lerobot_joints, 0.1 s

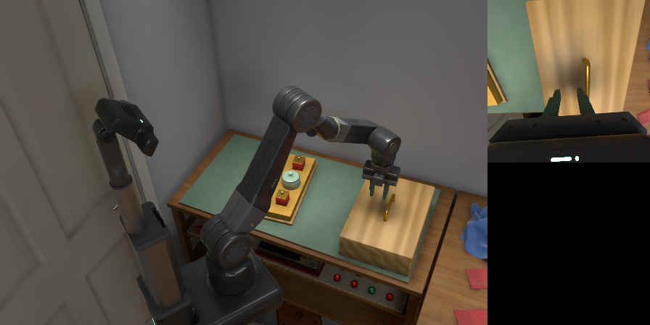R joints -4 45 76 0 60 -31, 617 -23 183, 0 1 -100, 58 -81 -1, 32. Torso joints 493. Base. Camera -276 -917 1445, 31 68 -66, 87 -49 -9
{"j1.pos": -4.2, "j2.pos": 44.8, "j3.pos": 75.6, "j4.pos": 0.3, "j5.pos": 59.7, "j6.pos": -31.4, "grip.pos": 29, "t1.pos": 492.5, "forward.pos": 0.0, "left.pos": 0.0, "turn_left.pos": 0.0}

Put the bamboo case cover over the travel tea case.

{"j1.pos": -1.7, "j2.pos": 47.2, "j3.pos": 71.3, "j4.pos": 0.1, "j5.pos": 61.4, "j6.pos": -33.0, "grip.pos": 29, "t1.pos": 492.5, "forward.pos": 0.1, "left.pos": -0.2, "turn_left.pos": 0.0}
